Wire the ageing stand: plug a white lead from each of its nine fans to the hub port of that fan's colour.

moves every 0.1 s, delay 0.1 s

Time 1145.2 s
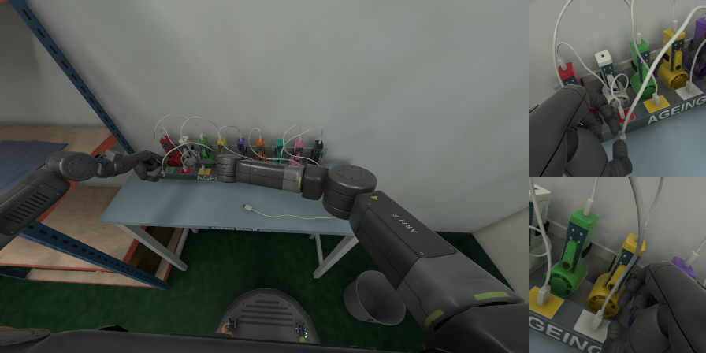C549 R459622372475593526504474596009t518530607i518565608m506543574r490540566l479539560e545574307 L411610352543590506495509401001t518465607i520443608m506455562r490457556l478458551e367573250

R505477451500500501500i500501499e518496502 L513459529504501506500i500509494
R508470453499500503500e519493503 L512469539503501505500i500508495
R511463460499499504500e520489504 L510481546502501504500
R514458465499499505500e522488504 L509488548502500503500
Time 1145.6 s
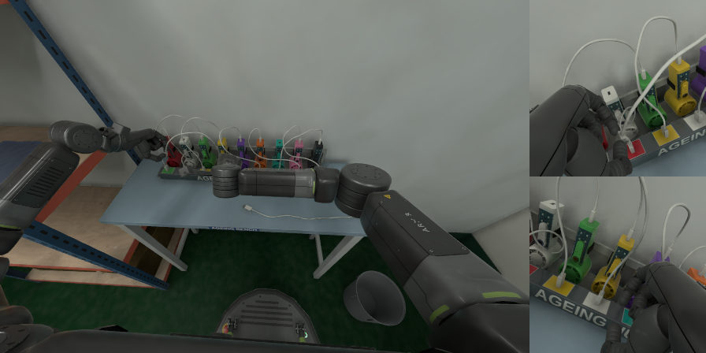C549 R461614354472592526505474596012t518528607i518566607m506543574r490540566l479539560e552574309 L415597366536593509493512401002t518465607i519443608m506455562r490457556l478458551e372577263

R518451471499498506500e525484504 L508493548502500502500t502490495i502510494
R519451476499498507500e524484503 L506498545t502488494i502511493
R514466485 L505503540501500500500t501485491i502513492
R506485493 L503506533501500497500t501484491i501515491
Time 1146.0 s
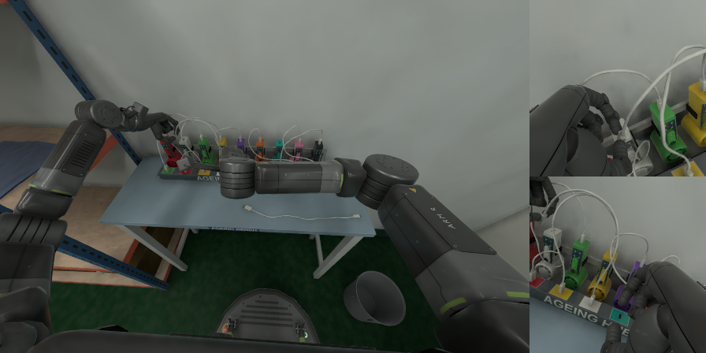C549 R467596343464590525505475597012t518527607i518566607m506543574r490540566l479539560e561569310 L417596385534593510491513401001t519465606i522443608m506455562r490457556l478458551e384580282

L501509521501499490500t501483489i500516489
L499509511501499485500t502481488i504518488
L499506503501499488500t501485491i503515491
Lt501488493i502512493r500499499
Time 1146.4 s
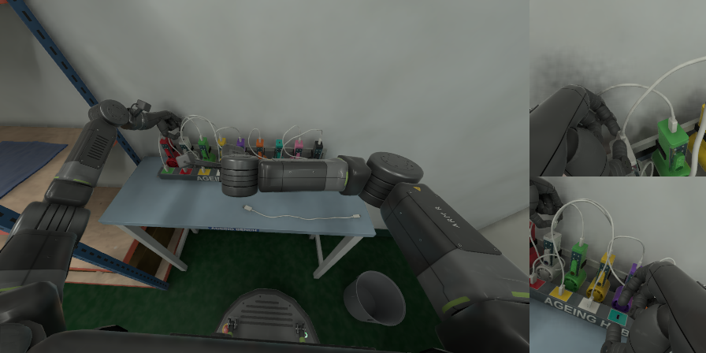C549 R467594342464590524505476597012t518527607i518566607m506543574r490540566l479539560e563567310 L418599393547588510494515401001t518465607i518443608m506455562r490457556l478458551e391581289

Lt501486492i503514492
Lt502484490i503515490
Lt502482489i503517489
Lt502481488i504518488
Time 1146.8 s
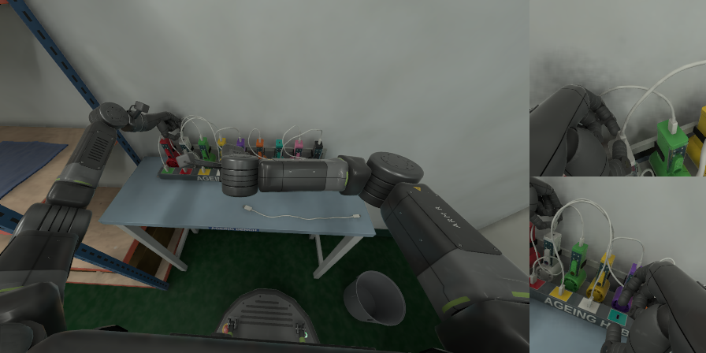C549 R467594343464590524505476597012t518527607i518566607m506543574r490540566l479539560e563567310 L418599393549587511494515401001t518465607i518443608m506455562r490457556l478458551e391582289

hold
L501499499500501499500
L501501499503505496500
L500503500505508494500
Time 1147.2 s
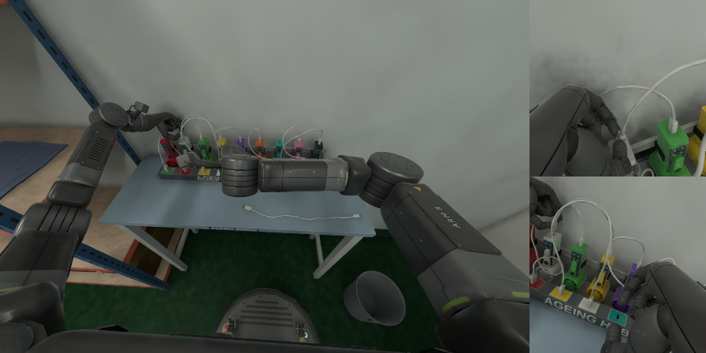C549 R467594343464590524505476597012t518527607i518566607m506543574r490540566l479539560e563567310 L418599393550586510493516401001t518465607i519443609m506455562r490457555l478458551e391582289

L500504500504506495500
L501503500
L501503499501501499500t501484491i503515491
L501503499t501489494i502511494m500500499
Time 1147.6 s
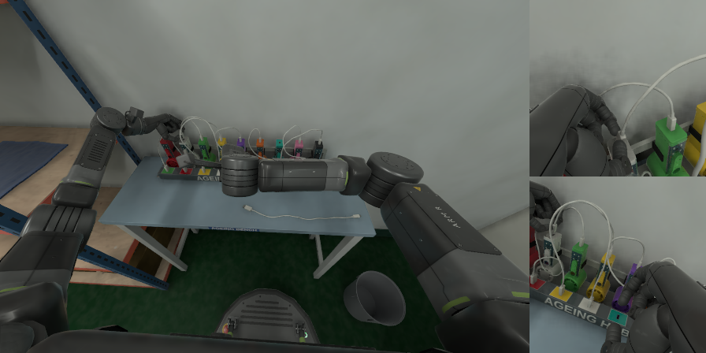C549 R467594343464590524505476597012t518527607i518566607m506543574r490540566l479539560e563567310 L418601393555583511488521403001t518465607i519443609m506455562r490457555l478458551e393584289

L502502498t501490495i502510495
L502501496
L501501495499499501500m500500501
L500501496498499501500t501488493i502511493
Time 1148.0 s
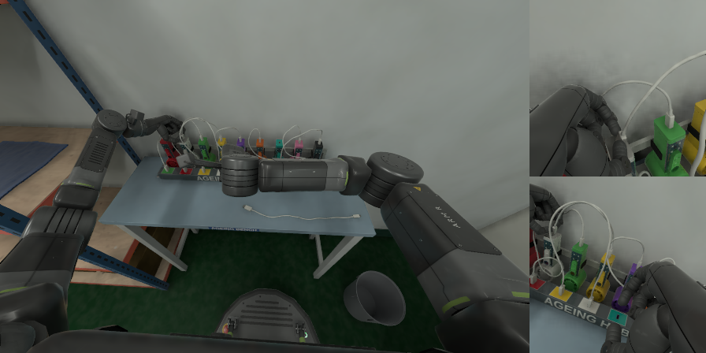C549 R467594343464590524505476597012t518527607i518566607m506543574r490540566l479539560e563567310 L418602393555583511487521403001t518465607i519443609m506455562r490457555l478458551e392585289

L499501498495500503500t501487492i502513491
L499501500493500505500t501485491i501515490
L499501502491499507500t502484490i500516489
L498502502491499507500t502482489i503518488
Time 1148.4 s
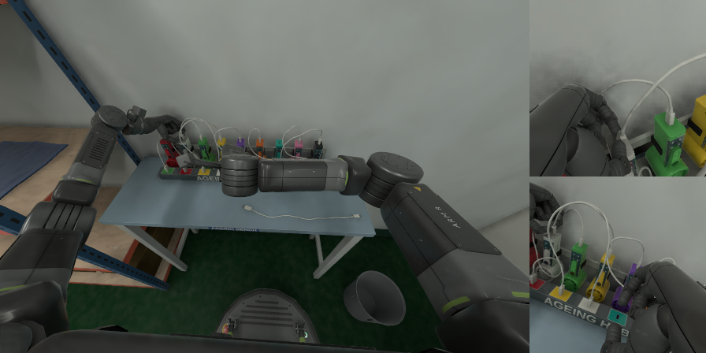C549 R467594343464590524505476597012t518527607i518566607m506543574r490540566l479539560e563567310 L418602393551586506487514402001t517465606i519443609m506455563r490457555l478458551e393582290

L497503502492499509500t502481488i503519487
L497505501494499510500
L498506500496500508500i504519487
L499508499
